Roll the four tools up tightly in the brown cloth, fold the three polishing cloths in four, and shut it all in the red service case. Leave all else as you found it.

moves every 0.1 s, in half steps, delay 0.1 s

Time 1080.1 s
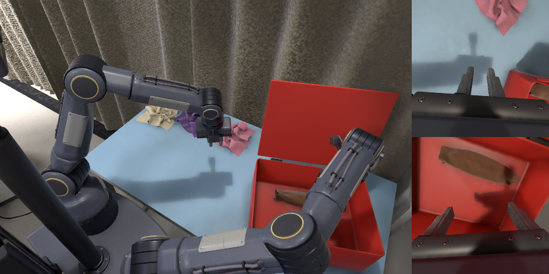C546 R597675359501600504599498514098e543618298 L510671409511597523599490496024e431589385

R489514508494530501500 L461516554503536506500
R491518508496526501500 L467520556503534506500
R493522507498520500500 L473526557505534503500
R495528505498516502500 L482530558504532501500
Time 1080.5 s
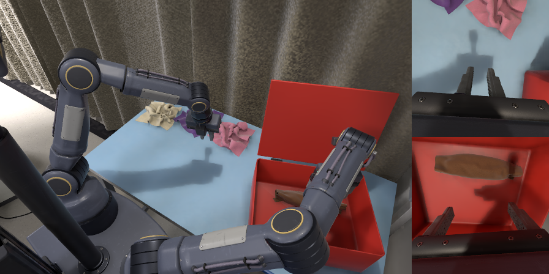C546 R595679361501600500600499492098e544619301 L503677422513597522594494468024e424588394

R495534505500512500500 L488532557506530501500
R497538505500508500500 L492536556506528501500
R496540503 L492538558506526499500
R496538503500504500500 L494538560506526497500
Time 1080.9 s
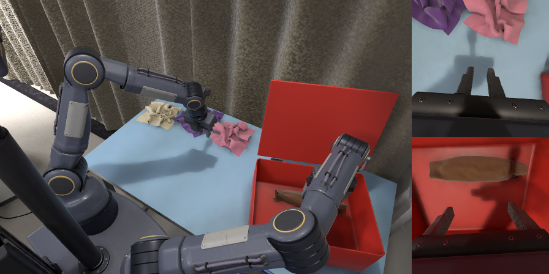C546 R595687362500600499599500485098e545621302 L501684434517596523586497449024e424591401

R496538503 L494538560506528499497
R496540503500504500500 L496538558506528499500
R498540502500504500500e512522500 L496538558506526499500
R498538502500504500500e512524500 L497536551506524497500
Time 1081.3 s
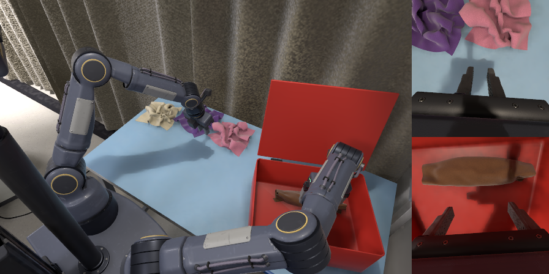C546 R595696362500600499598500482098e547624302 L501692446522595522574498433021e425595409

R498536502 L498532545506520497500
R496534503500502500500 L500528536504514499500
R496534501500502498500 L503524530502510500500
R498534500 L504522522
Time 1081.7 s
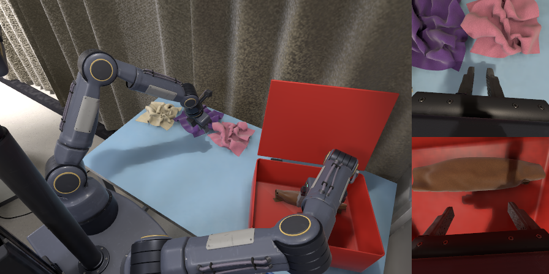C546 R595704363500600499598500481098e549628302 L501699454525594522566500425021e426599415

R498530500 L503520516
R498528500 L506516511
R498530500 L506516513
R498524500 L504514511
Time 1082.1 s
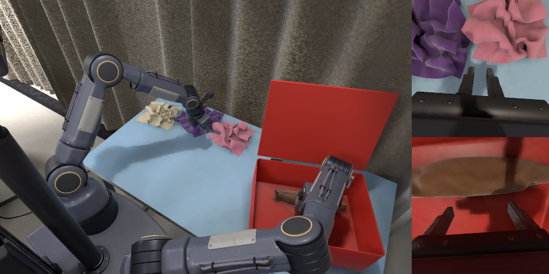C546 R595710363500600499598500481098e549630302 L502702457526594522565500424021e428602417

R498518500 L501510508
R496512501 L501508504
R496508501 L500504502
hold
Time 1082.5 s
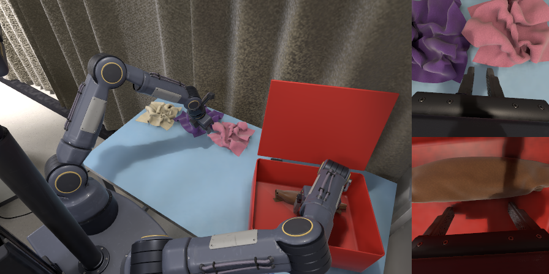C546 R595714363500600499598500481098e550632303 L503705459526594522565500424021e430604419

L498498500
L498498500
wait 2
R498498502
R499498504502500500497
R499500506
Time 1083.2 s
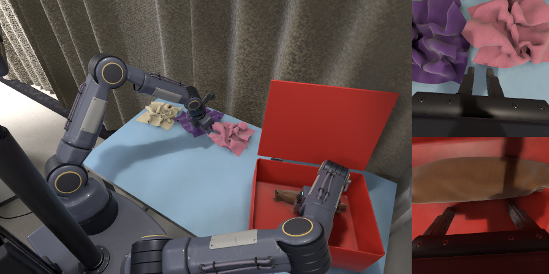C546 R595714364500600499598500481098e550632303 L504705459526594522566500424021e430604419

R499500508
R500500512
R500500512
R500498510500502502500
